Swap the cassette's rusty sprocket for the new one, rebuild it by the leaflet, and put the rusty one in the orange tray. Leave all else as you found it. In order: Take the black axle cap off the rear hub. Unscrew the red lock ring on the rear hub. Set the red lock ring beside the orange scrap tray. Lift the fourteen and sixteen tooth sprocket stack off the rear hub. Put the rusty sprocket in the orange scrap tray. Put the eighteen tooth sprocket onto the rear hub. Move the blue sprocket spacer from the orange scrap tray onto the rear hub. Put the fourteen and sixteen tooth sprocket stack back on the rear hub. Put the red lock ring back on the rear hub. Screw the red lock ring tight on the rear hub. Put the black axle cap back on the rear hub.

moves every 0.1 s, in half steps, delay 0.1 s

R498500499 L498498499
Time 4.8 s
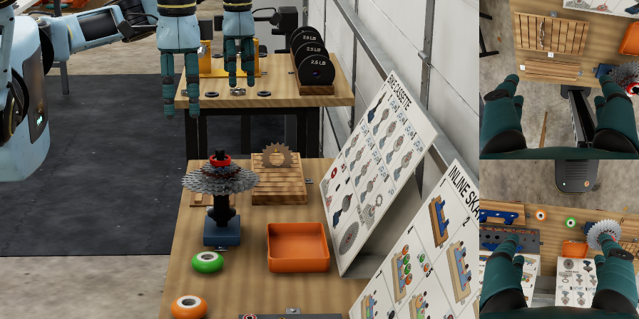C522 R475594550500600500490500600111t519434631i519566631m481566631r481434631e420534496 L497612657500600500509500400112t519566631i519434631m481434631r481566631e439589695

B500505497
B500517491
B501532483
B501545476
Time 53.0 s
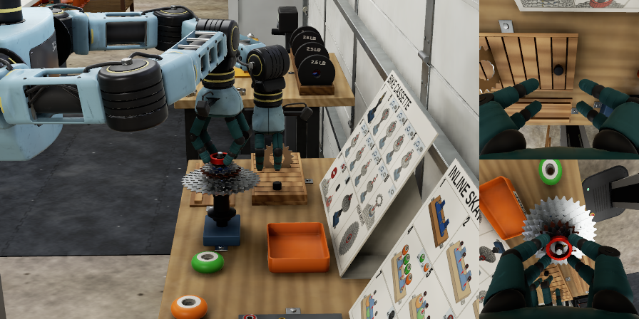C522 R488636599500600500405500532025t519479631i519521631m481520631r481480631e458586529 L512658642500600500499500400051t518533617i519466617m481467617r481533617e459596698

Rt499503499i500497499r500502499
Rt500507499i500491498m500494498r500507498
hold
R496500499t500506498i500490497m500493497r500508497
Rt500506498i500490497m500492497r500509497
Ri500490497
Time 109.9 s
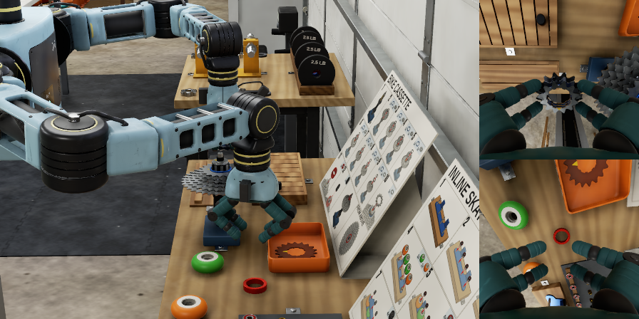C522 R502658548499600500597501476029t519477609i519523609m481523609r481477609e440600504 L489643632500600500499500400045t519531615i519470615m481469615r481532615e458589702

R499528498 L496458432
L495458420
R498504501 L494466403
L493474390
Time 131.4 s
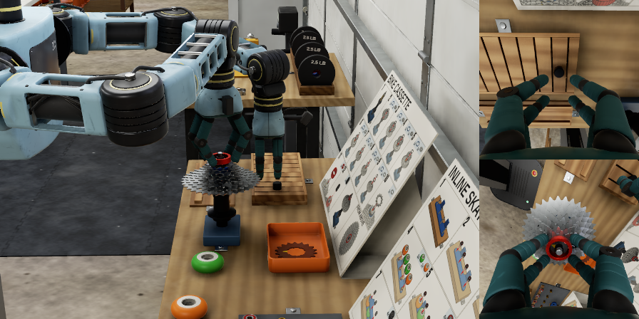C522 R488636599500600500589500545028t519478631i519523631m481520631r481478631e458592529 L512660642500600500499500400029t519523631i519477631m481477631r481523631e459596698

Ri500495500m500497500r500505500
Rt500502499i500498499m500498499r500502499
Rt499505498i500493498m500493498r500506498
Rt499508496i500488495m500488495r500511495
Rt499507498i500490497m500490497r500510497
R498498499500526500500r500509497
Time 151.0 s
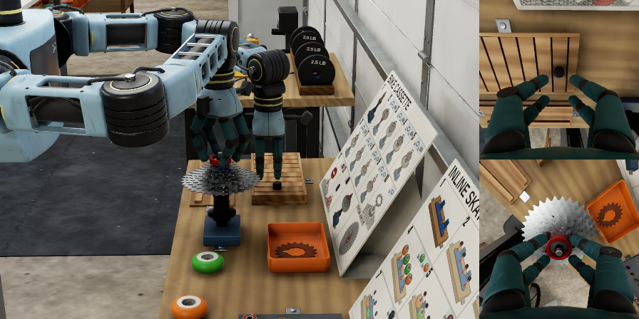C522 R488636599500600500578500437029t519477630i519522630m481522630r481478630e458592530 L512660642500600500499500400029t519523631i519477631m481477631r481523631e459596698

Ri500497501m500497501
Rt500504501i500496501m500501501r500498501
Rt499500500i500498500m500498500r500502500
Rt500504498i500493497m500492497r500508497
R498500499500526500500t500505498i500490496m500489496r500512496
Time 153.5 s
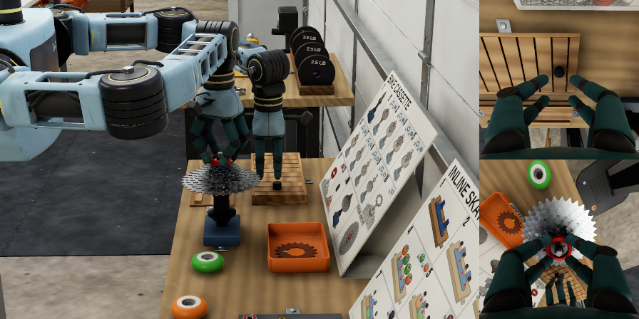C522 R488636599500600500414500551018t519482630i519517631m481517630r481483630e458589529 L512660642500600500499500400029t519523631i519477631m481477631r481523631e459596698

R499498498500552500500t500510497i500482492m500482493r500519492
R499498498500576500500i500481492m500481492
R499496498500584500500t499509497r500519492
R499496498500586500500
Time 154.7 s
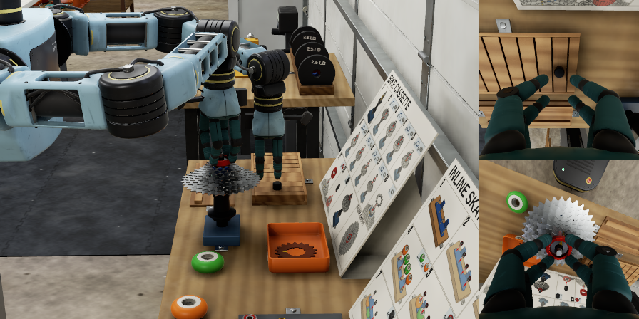C522 R488636599500600500468500595016t519483630i519516630m481516630r481485630e458589529 L512660642500600500499500400029t519523631i519477631m481477631r481523631e460596698

Rt500503500i500493498m500494498r500507498
R499506498500500500500t500497501i500502501m500504501r500498501
Rt500495501i500505501m500506501r500496501
Rt500492501i500507501m500508501r500493501
R498506499500498500500t500487501i500514501m500515502r500486501
R498502499t500489501i500515501m500516502r500484501 L498500499
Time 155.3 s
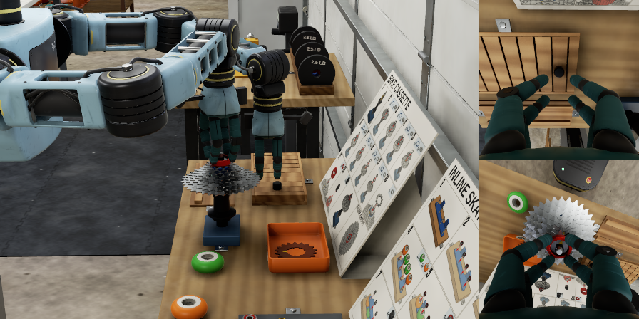C522 R488635599500600500469500595019t519481630i519516630m481516629r481484630e458589529 L512660642500600500499500400029t519523631i519477631m481477631r481523631e460596697

R498492499t500493501i500514501m500515501 L498506499
R496478499i500506500m500505500r500495500 L498514499
R495458496i500501500 L496526501
R494442492i500498500m500497500r500501500 L496532501
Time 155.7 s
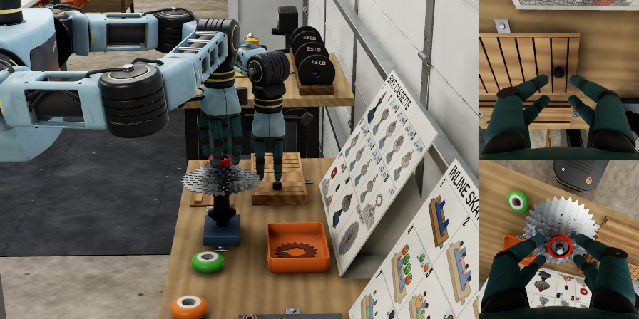C522 R488635599500600500468500595044t519471631i519531631m481532631r481470631e458588529 L512661642500600500499500400029t519523631i519477631m481477631r481523631e460596697

R493440473 L498532501
R489448451 L498526499t500494500i500506500m500506500r500493500
R484462421 L498516499t500498500i500502500m500502500r500497500
R480474399 Lt500496499i500507498m500507498r500492498
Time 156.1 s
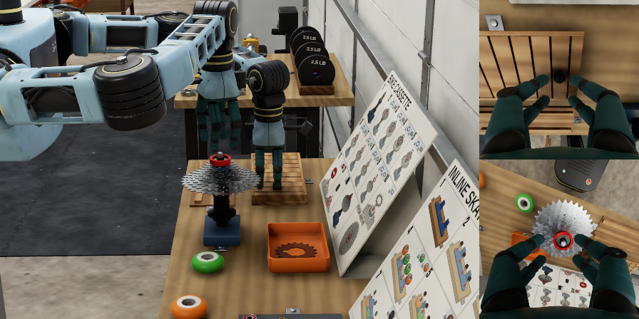C522 R488626596500600500468500595042t519471631i519530631m481529631r481471631e457585527 L512666642500600500499500400028t519522631i519478631m481478631r481522631e460599697

R477482386 Lt500495500i500505500m500505500r500494500
R477486382 Lt500496500
R475488379 Lt500496501i500503501r500496501
R475488381 Lt500501500i500499500m500504500r500497500
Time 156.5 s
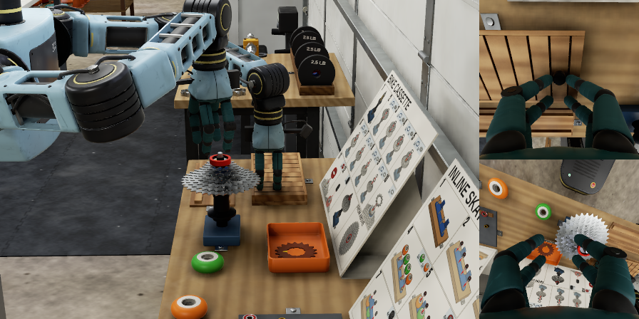C522 R485622579501600501468500595042t519471631i519529631m481529631r481471631e449585513 L512667642500600500499500400017t519517631i519483631m481484631r481515631e459599697

R477488388 Lt500498499i500503499m500502499r500497499
R479490403 Lt500495498i500508497m500507498r500493497
R485492425 Lt500491497i500513495m500510496r500489495
R489494449 Li500513495m500510496
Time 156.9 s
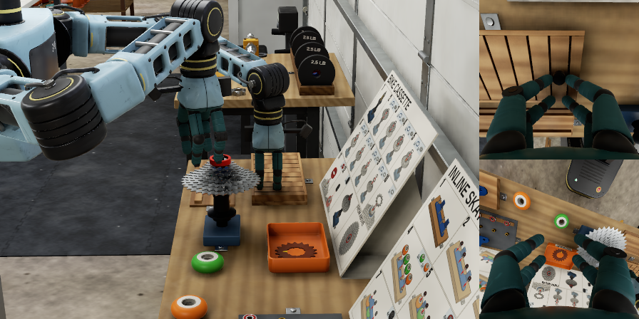C522 R481621561501600501468500595042t519471631i519529631m481529631r481471631e437586501 L512667642500600500499500400016t519516631i519484631m481487630r481511630e459599697

R493496473 Lt500491497i500513495r500492497
R495498488 Li500513495m500505498
hold
hold
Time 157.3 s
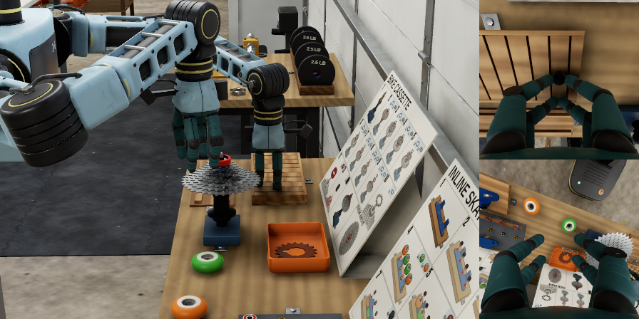C522 R480620554500600500468500595042t519471631i519529631m481529631r481471631e433587498 L512667642500600500499500400014t519515631i519485631m481493628r481505628e460599697

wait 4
R497500503
hold
hold
hold
L498488501
L498474499
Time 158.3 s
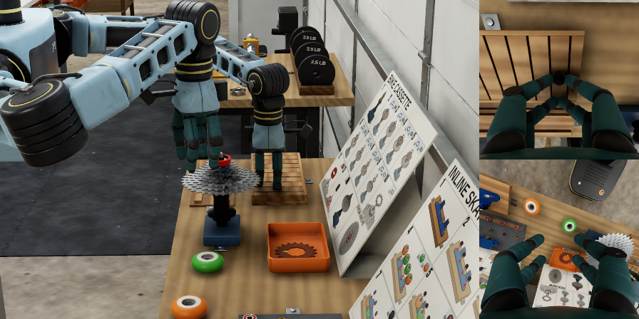C522 R480620554500600500468500595042t519471631i519529631m481529631r481471631e433587498 L512667642500600500499500400014t519515631i519485631m481492628r481505628e460599697

L495450495
L490432485
L478412465
L465400445
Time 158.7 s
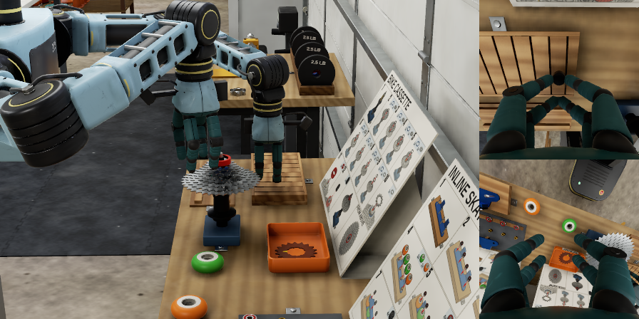C522 R480620554500600500468500595042t519471631i519529631m481529631r481471631e433587498 L512661641500600500499500400014t519515631i519485631m481492628r481505628e460597697

L458392428
L451390420
L449390415
L445392412
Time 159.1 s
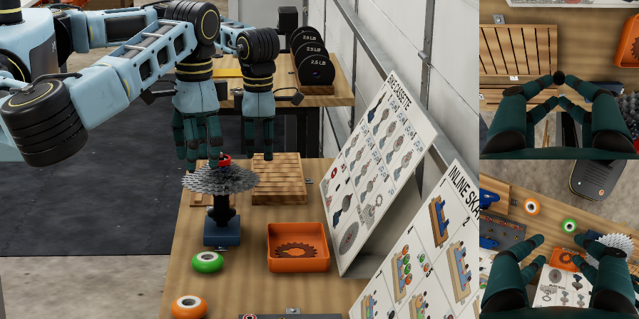C522 R480620554500600500468500595042t519471631i519529631m481529631r481471631e433587498 L506645631501600500499500400014t519515631i519485631m481492628r481505628e461590694

L439406406
L430422400500500500500
L422448398
L419470401
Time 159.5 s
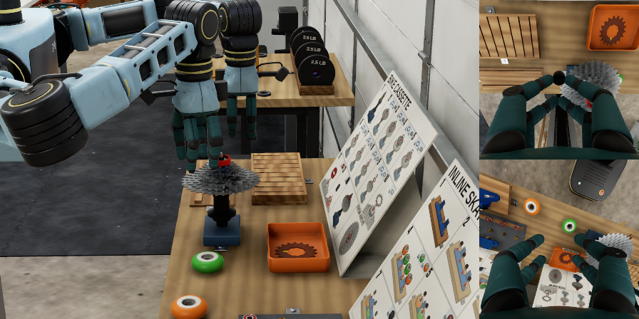C522 R480620554500600500468500595042t519471631i519529631m481529631r481471631e433587498 L498630618500600500499500400014t519515631i519485631m481492628r481505628e463583684

L428492416
L443506437
L463516463
L480522482
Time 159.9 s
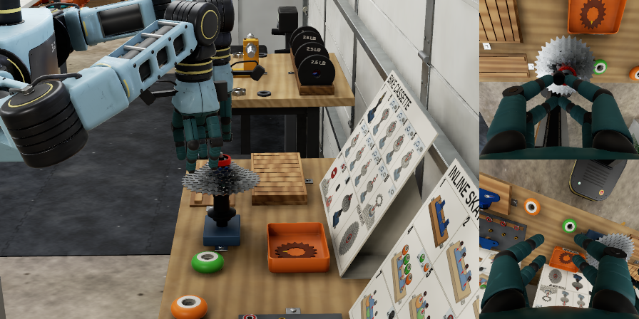C522 R480620554500600500468500595042t519471631i519529631m481529631r481471631e433587498 L486626601501600501499501400014t519515631i519485631m481492628r481505628e463580674

L491520495
hold
hold
hold
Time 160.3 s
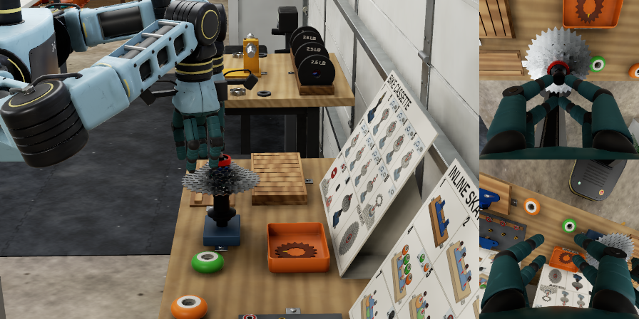C522 R480620554500600500468500595042t519471631i519529631m481529631r481471631e433587498 L483629599500600500499500400014t519515631i519485631m481492628r481505628e463582673

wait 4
L499498504
hold
hold
L497504503
L497510503
L497514503
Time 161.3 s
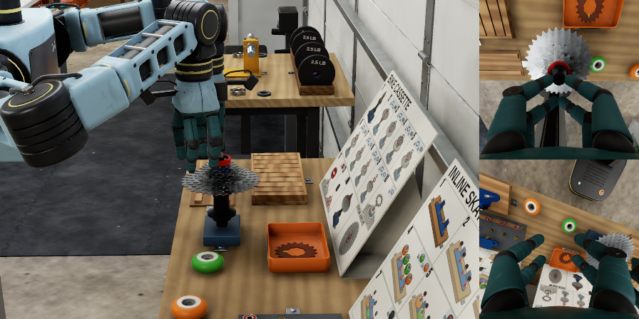C522 R480620554500600500468500595042t519471631i519529631m481529631r481471631e433587498 L483629599500600500499500400014t519515631i519485631m481492628r481505628e463582673

L497514503
L497510503
hold
hold
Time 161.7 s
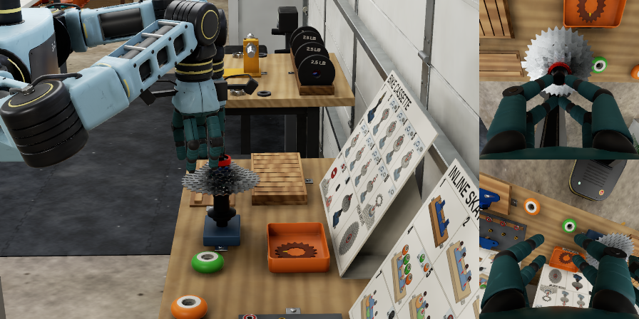C522 R480620554500600500468500595042t519471631i519529631m481529631r481471631e433587498 L483632599500600500499500400014t519515631i519485631m481492628r481505628e464583673

hold
hold
L497500503t500488495i500520491m500511494r500489494
L497502503t500485494i500524489m500515492r500485492
L498504501t500484493i500525488m500516491r500485491
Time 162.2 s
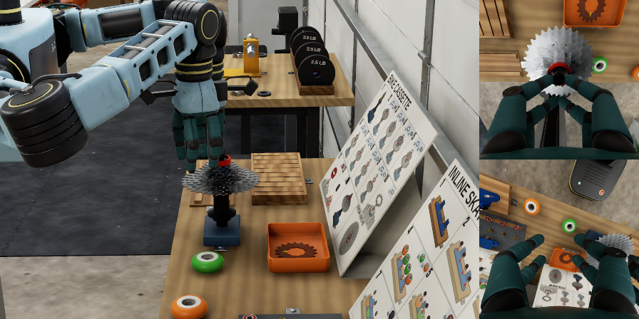C522 R480620554500600500468500595042t519471631i519529631m481529631r481471631e433587498 L483632599500600500499500400014t519515631i519485630m481493628r481505628e464583673

L498506501
L498508501
L497512503
L497514503
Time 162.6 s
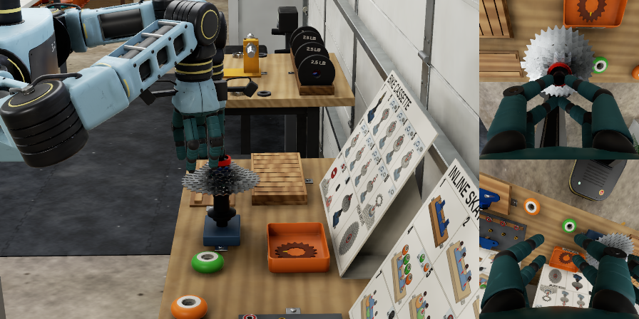C522 R480620554500600500468500595042t519471631i519529631m481529631r481471631e433587498 L483633599500600500499500400013t519514630i519485630m481493628r481504628e464583673

L499514504
L499514504
Lt500484493i500525488m500517491r500485491
Lr500484491
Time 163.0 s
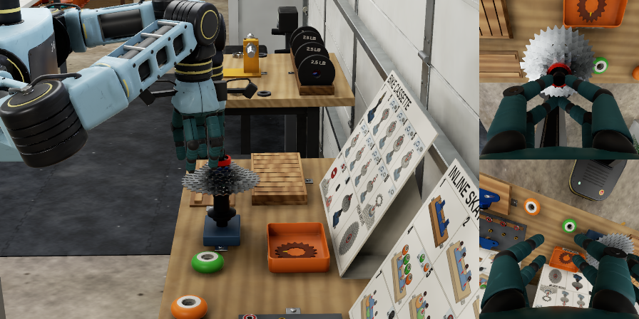C522 R480620554500600500468500595042t519471631i519529631m481529631r481471631e433587498 L483633599501600500499500400012t519514630i519486630m481493628r481504628e464584674

hold
Li500526487
hold
L499506504
L499500504
L499496504
L499492504
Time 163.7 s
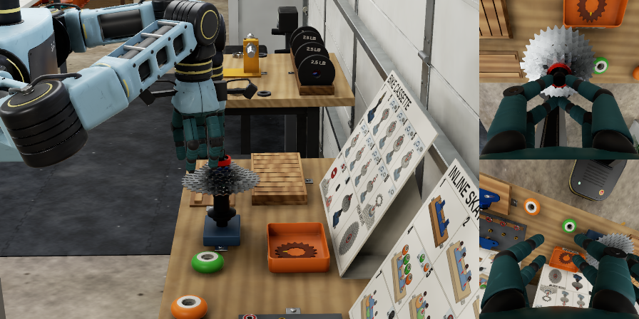C522 R480620554500600500468500595042t519471631i519529631m481529631r481471631e433587498 L483633599501600500499500400012t519514630i519486630m481493628r481504628e464584674

L497490503
hold
hold
hold
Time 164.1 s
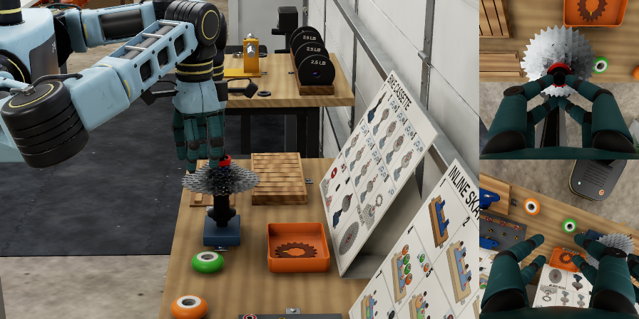C522 R480620554500600500468500595042t519471631i519529631m481529631r481471631e433587498 L483633599500600500499500400013t519515630i519486630m481493628r481504628e464583673

Lt500491497i500513495m500509496r500492496
Lt500499500i500500499m500501500r500501500
L498496501t500502500i500498500m500498500r500502500
Lt500504500i500496500m500496500r500504500
Lt500509499i500492500m500489501r500513501
Lt500509500i500491500m500488502r500514502
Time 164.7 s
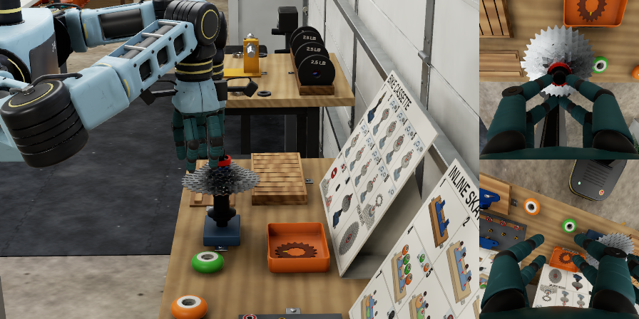C522 R480620554500600500468500595042t519471631i519529631m481529631r481471631e433587498 L483632599500600500499500400018t519517631i519483631m481491628r481507628e464583673

Lt500505500i500494500m500488502r500514502
Li500498500r500509502
Lm500495501
hold
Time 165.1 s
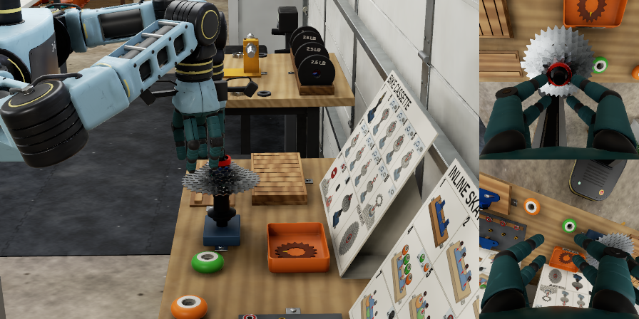C522 R480620554500600500468500595042t519471631i519529631m481529631r481471631e433587498 L483632599500600500499500400033t519525631i519476631m481479630r481521630e464583673

L497494503
L499486504r500501500
L498468506m500499500
L497450512
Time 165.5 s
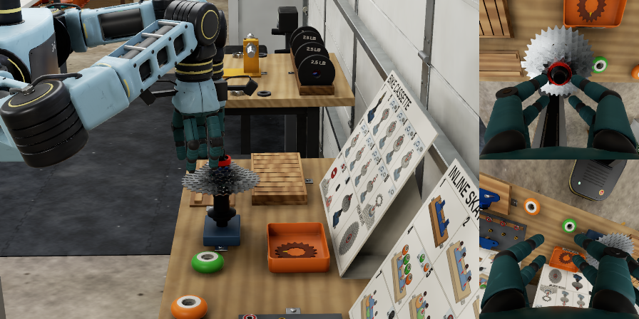C522 R480620554500600500468500595042t519471631i519529631m481529631r481471631e433587498 L483631599500600500499500400032t519525631i519476631m481477631r481523631e464583673

L493442527
L488448551
L483460578
L478472602
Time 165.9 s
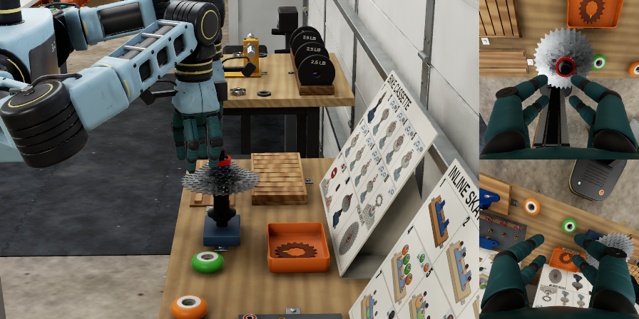C522 R480620554500600500468500595042t519471631i519529631m481529631r481471631e433587498 L482623604501600500499500400032t519525631i519476631m481476631r481524631e463580676

L476478616
L475482622
L476484618
L477486608
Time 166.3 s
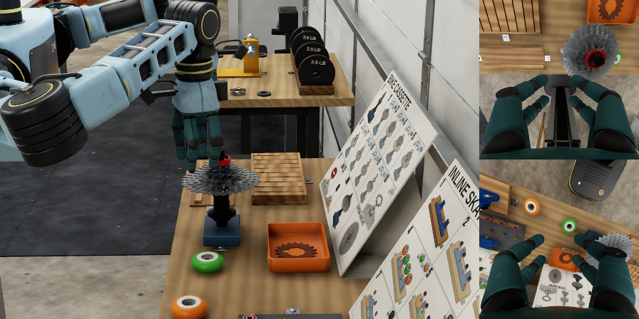C522 R480620554500600500468500595042t519471631i519529631m481529631r481471631e433587498 L480620619501600499499499400032t519525631i519476631m481476631r481524631e460579692

L479488590e463498575
L484492566
L490494543
hold
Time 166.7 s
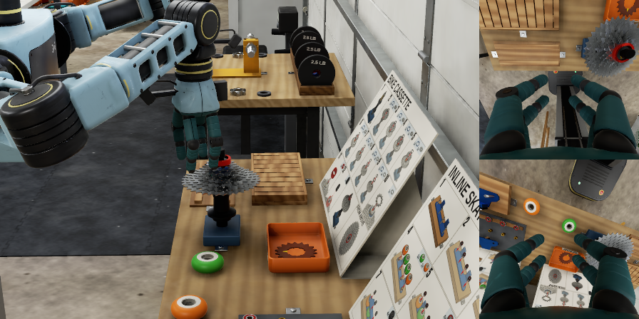C522 R480620554500600500468500595042t519471631i519529631m481529631r481471631e433587498 L476618635501600499499499400032t519525631i519476631m481476631r481524631e454579706

hold
hold
hold
hold
hold
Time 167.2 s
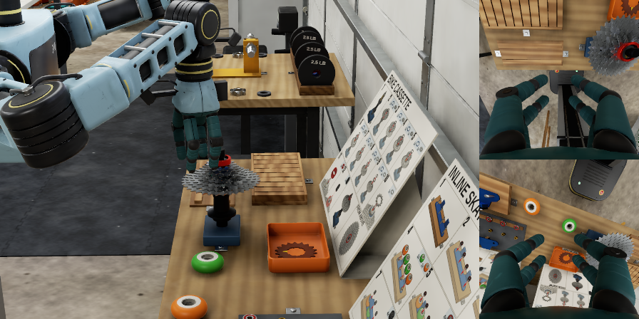C522 R480620554500600500468500595042t519471631i519529631m481529631r481471631e433587498 L476617637500600500499500400032t519525631i519476631m481476631r481524631e453579708

hold
hold
L496500499
hold
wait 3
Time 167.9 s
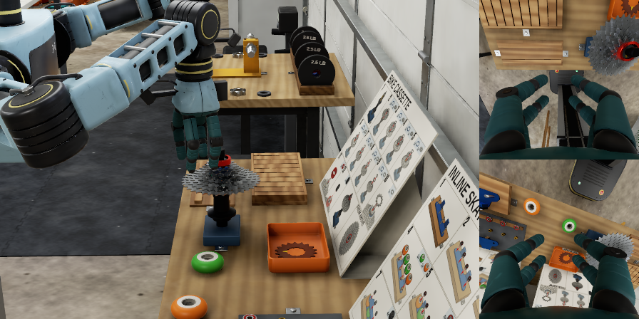C522 R480620554500600500468500595042t519471631i519529631m481529631r481471631e433587498 L476618637500600500499500400032t519525631i519476631m481476631r481524631e453579708

hold
hold
hold
hold
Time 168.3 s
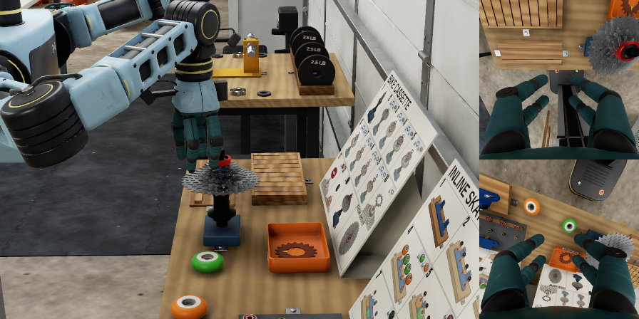C522 R480620554500600500468500595042t519471631i519529631m481529631r481471631e433587498 L476618637500600500499500400032t519525631i519476631m481476631r481524631e453579708

hold
hold
hold
hold
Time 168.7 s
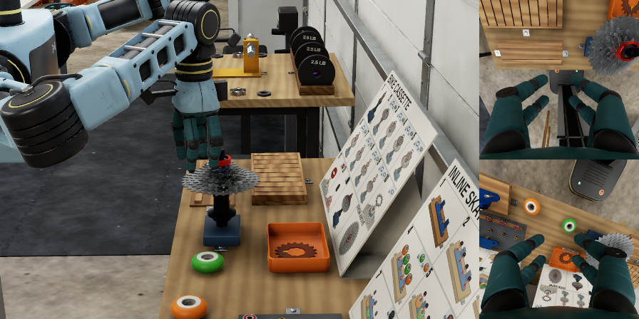C522 R480620554500600500468500595042t519471631i519529631m481529631r481471631e433587498 L476618637500600500499500400032t519525631i519476631m481476631r481524631e453579708

done
